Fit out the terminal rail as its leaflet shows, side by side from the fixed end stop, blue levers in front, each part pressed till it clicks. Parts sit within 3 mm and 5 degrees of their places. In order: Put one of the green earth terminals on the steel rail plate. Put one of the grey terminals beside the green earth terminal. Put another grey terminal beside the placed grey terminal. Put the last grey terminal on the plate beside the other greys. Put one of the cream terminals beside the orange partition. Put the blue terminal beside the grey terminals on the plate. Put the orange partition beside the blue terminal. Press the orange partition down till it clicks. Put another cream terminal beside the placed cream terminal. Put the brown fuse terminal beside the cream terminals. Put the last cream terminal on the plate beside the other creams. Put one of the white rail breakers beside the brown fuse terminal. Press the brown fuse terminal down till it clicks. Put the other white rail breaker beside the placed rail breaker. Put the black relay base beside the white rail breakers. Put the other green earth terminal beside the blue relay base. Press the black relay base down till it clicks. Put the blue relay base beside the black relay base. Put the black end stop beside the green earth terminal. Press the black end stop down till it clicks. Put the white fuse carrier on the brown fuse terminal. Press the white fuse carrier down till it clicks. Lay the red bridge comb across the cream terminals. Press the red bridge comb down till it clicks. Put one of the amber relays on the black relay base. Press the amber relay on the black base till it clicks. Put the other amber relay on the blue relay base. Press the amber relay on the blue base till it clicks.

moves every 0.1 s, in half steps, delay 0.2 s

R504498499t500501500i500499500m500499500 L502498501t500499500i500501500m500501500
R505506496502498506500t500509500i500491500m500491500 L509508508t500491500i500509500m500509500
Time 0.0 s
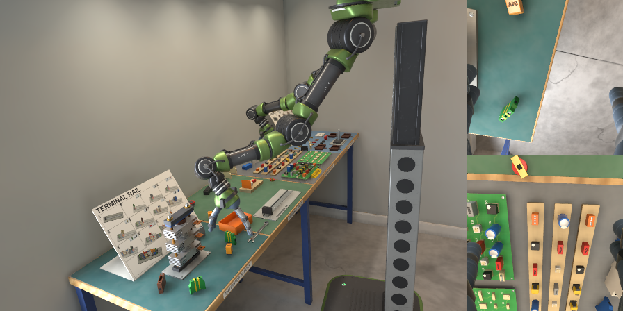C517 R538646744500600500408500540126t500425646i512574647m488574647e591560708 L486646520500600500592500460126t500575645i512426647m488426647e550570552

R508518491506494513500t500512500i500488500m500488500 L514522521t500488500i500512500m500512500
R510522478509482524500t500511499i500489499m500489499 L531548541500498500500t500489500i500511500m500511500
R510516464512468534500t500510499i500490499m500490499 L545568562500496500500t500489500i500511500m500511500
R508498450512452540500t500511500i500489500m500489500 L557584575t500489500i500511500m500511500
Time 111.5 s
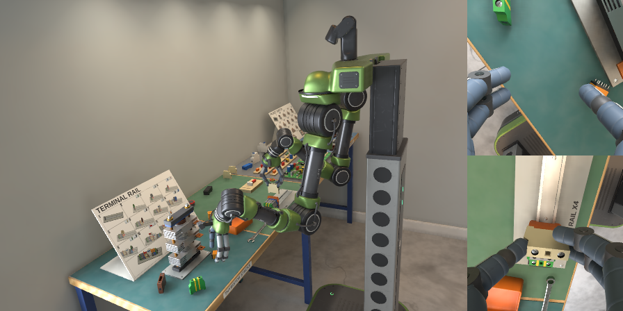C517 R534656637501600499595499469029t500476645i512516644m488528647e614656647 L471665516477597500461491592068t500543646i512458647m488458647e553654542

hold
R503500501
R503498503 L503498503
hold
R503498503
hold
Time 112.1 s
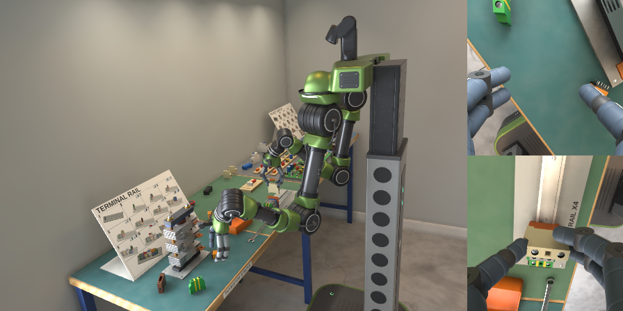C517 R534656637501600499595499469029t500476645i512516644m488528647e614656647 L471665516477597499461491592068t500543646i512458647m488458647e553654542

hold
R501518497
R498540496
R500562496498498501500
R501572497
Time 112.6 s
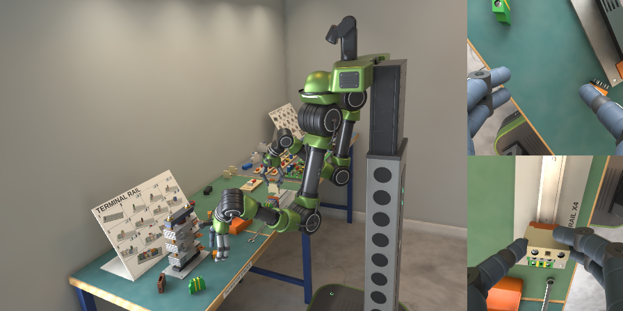C517 R534657637500600499595499469029t500476645i512516644m488528647e616656648 L471665517477597499461491592068t500543646i512458647m488458647e554654542

R501568497
R498558496
R500542496
R501530497
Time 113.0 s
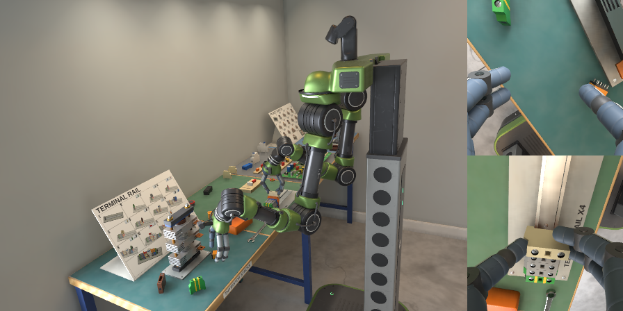C517 R534667636501600499595499470029t500476645i512516644m488528647e621657649 L471665517477597499461491592068t500543646i512458647m488458647e554654542

R502526499
R502526499
R502526499
R503530501
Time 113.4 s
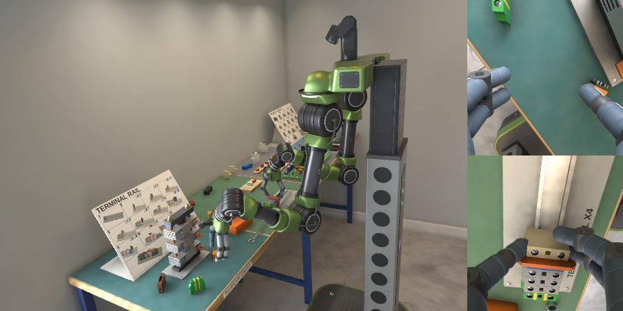C517 R533673636500600499595499470029t500476645i512516644m488528647e625657650 L471665517477597499461491592068t500543646i512458647m488458647e554654542

R503528501t500512496i500498499m500484497
hold
R503526501502500499500t500508498i500502501m500488500
Rt500504499i500505502m500490500
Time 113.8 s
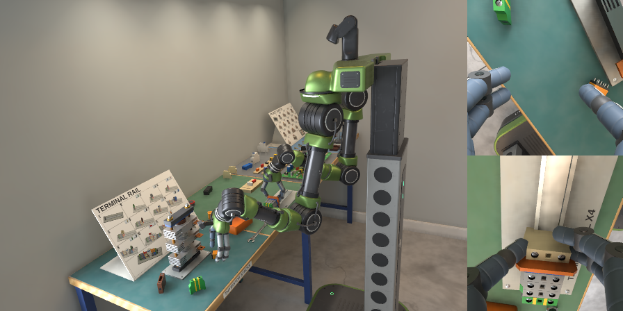C517 R533675636500600498595500470029t500476645i512516644m488530645e625657650 L471664516476597500461491592068t500543646i512458647m488458647e554654542

hold
hold
R503510501t500503500i500503501m500490501
R504500498t500498501i500506501m500495501
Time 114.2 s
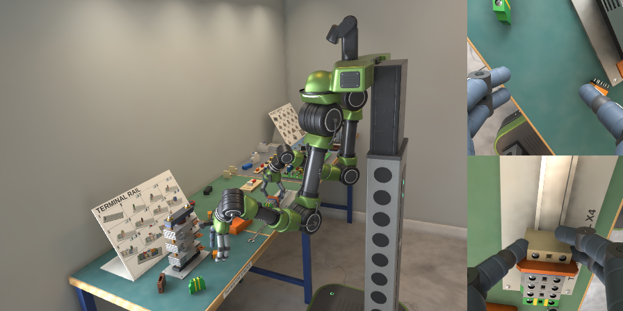C517 R533675636500600498595499470031t500476644i512518645m488531645e625657650 L471665516477597500461491592068t500543646i512458647m488458647e554654542

R506494498t500493501i500511501m500500501
R507486497t500491501i500511501m500502501
R507462497t500491500i500508500
R503434501501502502500t500498501i500495500m500496501
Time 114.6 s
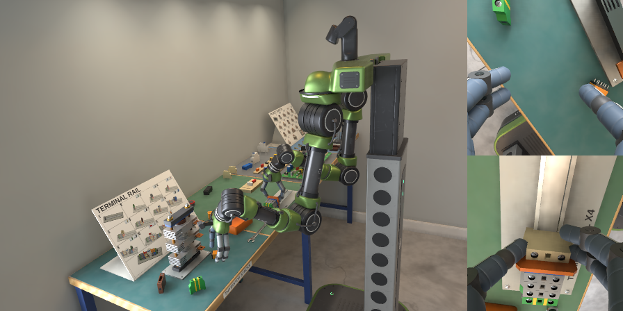C517 R534675636501600498595499470036t500474645i512524646m488530646e625657650 L471665517477597499461491592068t500543646i512458647m488458647e554654542

R490418517497516503500t500499500i500494500m500495500
R474420537493534505500m500494500
R451440558490552507500t500502500i500499500m500498500 L503500501
R429462574488564507500t500512498i500493498m500492498
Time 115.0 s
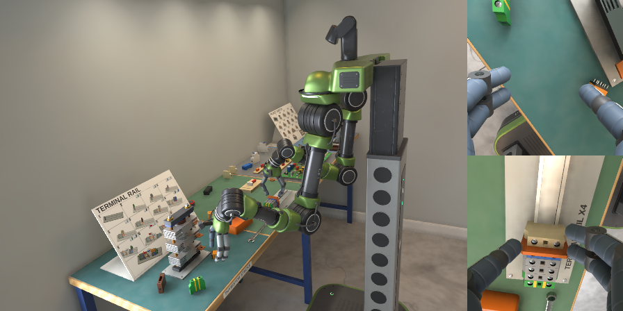C517 R533665637499600498594500466042t500468646i512526647m488527647e618657649 L471664516477597499461491592068t500543646i512458647m488458647e554654542

R416480583487568510500t500503500i500498500m500497500
R410488590488568512500t500504500i500499500m500498500
R408494596490566513500t500509498i500493498m500492498
R410496601493564514500t500522492i500483494m500483494
